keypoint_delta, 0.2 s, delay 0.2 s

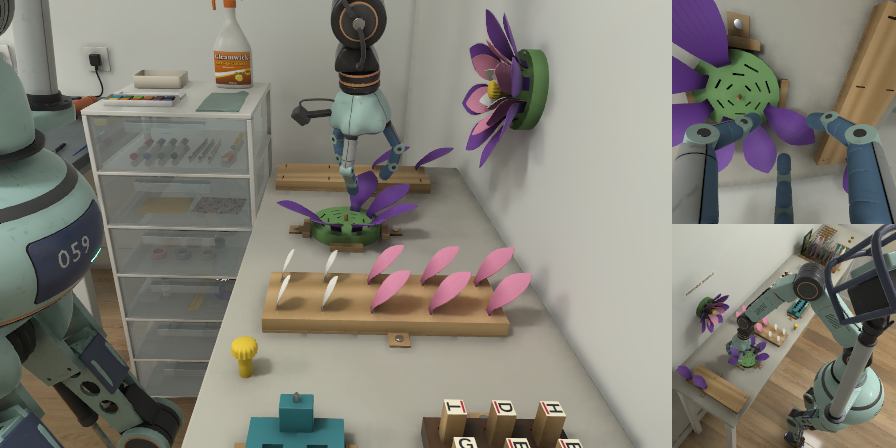R 49 287 770, 7 98 20, 36 -21 91, 59, tips 0 -38 146, 32 19 147, -33 19 146. Base. Camera 365, 1 44 90, 100 -3 0

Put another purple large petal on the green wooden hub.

R506479549492502500534500486t500501500i500500500m500500500 B500500500
